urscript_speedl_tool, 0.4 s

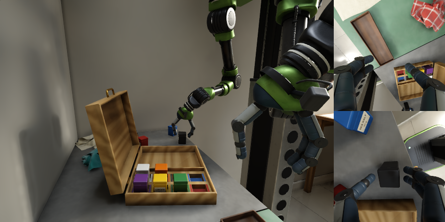R 87 342 940, -12 99 1, 99 12 -7, 62, tips 0 -40 145, 12 39 146, -12 39 146. L 177 145 281, -9 100 2, -96 -9 26, 69, tips 0 43 145, 12 -42 146, -12 -43 146. Base. Camera 399, 0 22 98, 100 0 0

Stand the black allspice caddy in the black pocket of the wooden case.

speedl(in_tool([0.000, 0.000, 0.000, 0.00, 0.00, 0.00]), a=5) # right
rq_move(152) # right
set_thumb([0.000, 0.012, 0.000]) # right
set_index([0.000, -0.012, 0.000]) # right
set_middle([0.000, -0.012, 0.000]) # right
speedl(in_tool([0.000, 0.000, 0.000, 0.00, 0.00, 0.00]), a=5) # left
rq_move(115) # left
set_thumb([0.000, 0.000, 0.000]) # left
set_index([0.000, 0.000, 0.000]) # left
set_middle([0.000, 0.000, 0.000]) # left
set_base([0.000, 0.000, 0.000])
